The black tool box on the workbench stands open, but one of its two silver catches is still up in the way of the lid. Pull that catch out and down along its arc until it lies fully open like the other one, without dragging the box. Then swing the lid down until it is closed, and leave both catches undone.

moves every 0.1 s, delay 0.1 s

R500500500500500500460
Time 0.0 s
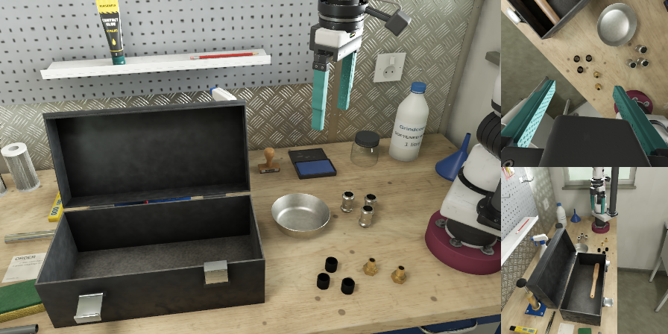C534 R532577399500600500559500581080

R494503498500497501460
R485509495501491502460
R476514492501486503500
R470518490501484504460
R467521489501483505460
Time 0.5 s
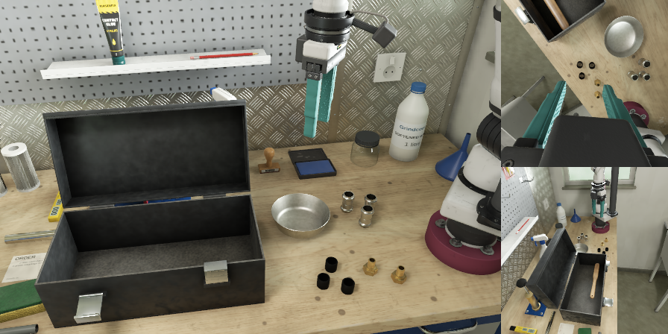C534 R523583396497600501544501590036

R466524488500482505464
R464527487500482505500
R462531486501482505500
R461534486501483505500
R460537486501484505500
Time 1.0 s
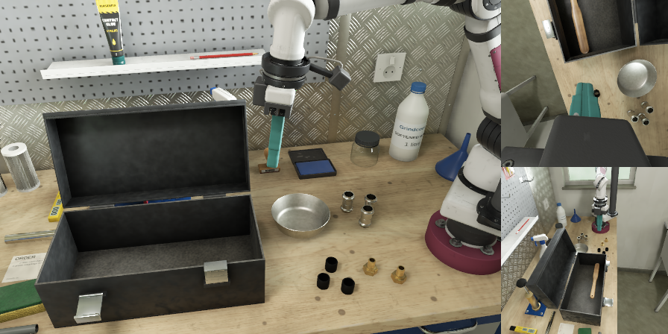C534 R503598389490599500513501599000

R462538487500485505500
R465539488500487504500
R469539489500489504500
R472538490500491503500
R477531491500494503500
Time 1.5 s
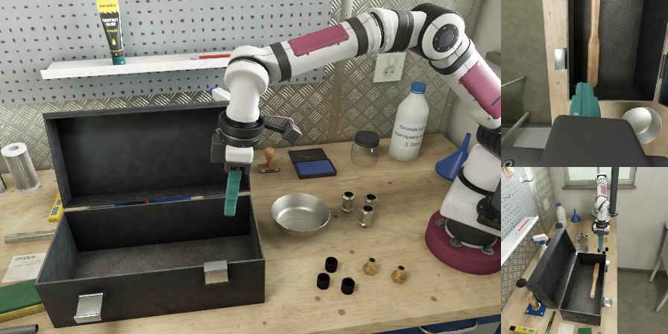C534 R486619383485599498490500600000

R483523494500496502500
R490514497
R496506499
hold
hold
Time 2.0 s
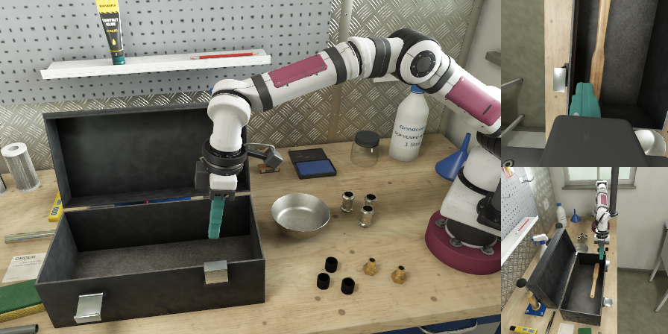C534 R481626381483599498487500599000

R500509498
R500518497
R500521495
R500518494
R501512491
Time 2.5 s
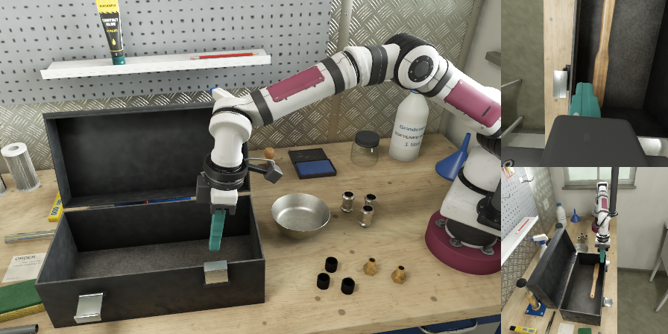C534 R481633379483599498487500599000

R502507487
R502503485
R502501484
R502502484
R502505485
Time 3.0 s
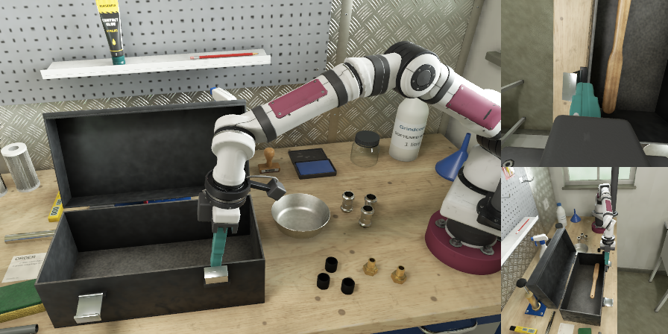C534 R483636371483599498487500599000

R501509487
R501512489
R501513492
R501514494
R500514497
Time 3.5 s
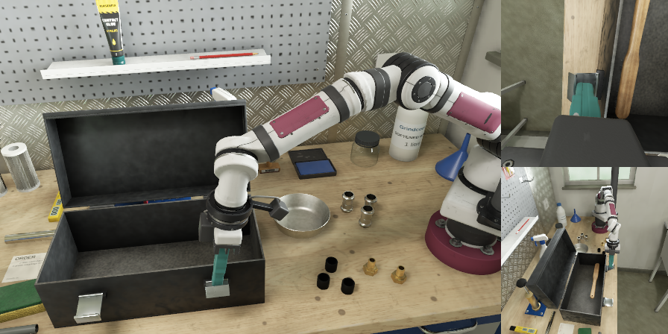C534 R483642366483599498487500599000

R500512499
R500508500
R500504500
hold
hold
R500488501
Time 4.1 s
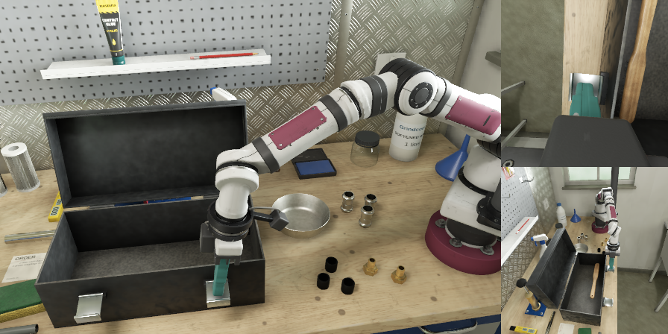C534 R483645366483599498487500599000

R500473503500500501540
R498460507499500501540
R498455512499500501540
R497454519498500503540
R496455525498500505540
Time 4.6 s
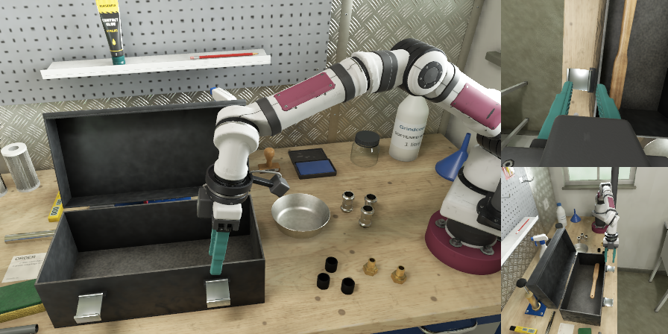C534 R482625371480598496487501599046

R494457531497500506534
R494459534497501507500
R494460535497501507500
R494460536497500506500
R494461537498500505500
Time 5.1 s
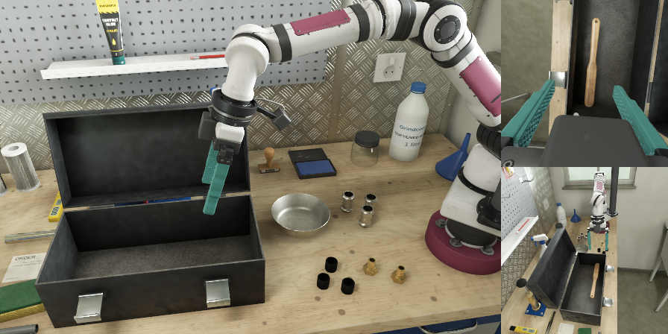C534 R479603389468594490487506599080

R494461537498501505500
R493462538498501505500
R493466541498501505500
R493472545498501505500
R492479548498500505500
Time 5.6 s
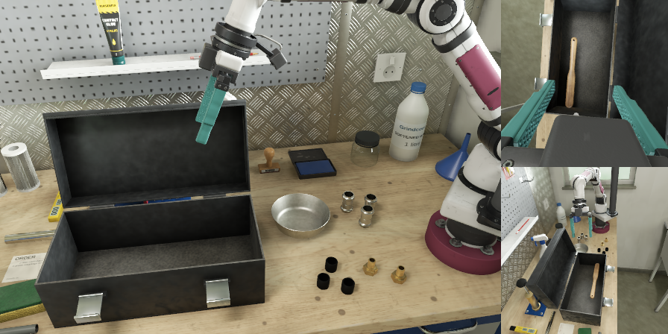C534 R476584411460590486487510599080

R492488550498500504500
R492496551499501504500
R493501548499501504500
R493502543499501504500
R495502533
